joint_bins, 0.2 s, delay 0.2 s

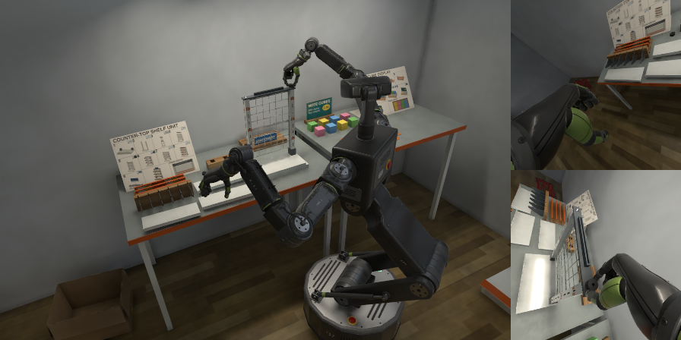R joints 126 44 -87 60 103 -90 -4, 551 -300 1194, 0 0 -100, 90 43 0, 10, tips 17 30 124, 15 66 125, 6 45 71, -10 42 62, -22 41 55. L joints 116 97 -79 111 80 -87 26, 378 503 1050, 9 2 -100, -96 -27 -9, 56, tips 15 -11 124, 21 -82 125, 4 -83 125, -13 -82 122, -27 -85 109. Torso joints 310. Base. Camera -404 1220 1798, 54 -65 -53, -80 -60 -7

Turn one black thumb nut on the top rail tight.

128 128 128 128 128 128 128 35 119 131 128 137 125 128 128 128 128 128 128 128 128 128 128 128 128 128 128 128 128 128 151 128 128 128 128 128 128 128 128 128 128 128 128 128 128 128 128 128 128 128
